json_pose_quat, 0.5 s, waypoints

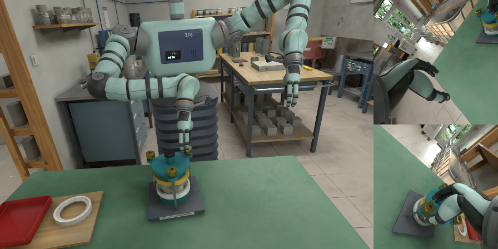R 425 -49 188, 0 0 -100, 93 -36 0, 40, tips 13 13 105, 20 65 105, 5 65 105. L 416 308 303, 0 0 -100, -94 33 0, 55, tips 13 -5 105, 20 -73 106, 5 -73 105. Base. Camera 1092 -128 574, -90 11 -42, 15 99 -7
{"right": {"position": [0.425, -0.049, 0.188], "rotation": [0.001, 0.826, 0.564, -0.001], "gripper": 0.040, "thumb": [0.013, 0.013, 0.105], "index": [0.020, 0.065, 0.105], "middle": [0.005, 0.065, 0.105]}, "left": {"position": [0.416, 0.308, 0.303], "rotation": [0.001, 0.578, -0.816, 0.000], "gripper": 0.055, "thumb": [0.013, -0.005, 0.105], "index": [0.020, -0.073, 0.106], "middle": [0.005, -0.073, 0.105]}, "base": [0.000, 0.000, 0.000]}

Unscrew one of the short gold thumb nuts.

{"right": {"position": [0.425, -0.050, 0.174], "rotation": [0.001, 0.826, 0.564, 0.000], "gripper": 0.000, "thumb": [0.017, 0.053, 0.091], "index": [0.018, 0.041, 0.100], "middle": [0.004, 0.042, 0.098]}, "left": {"gripper": 0.056, "index": [0.020, -0.074, 0.106]}}
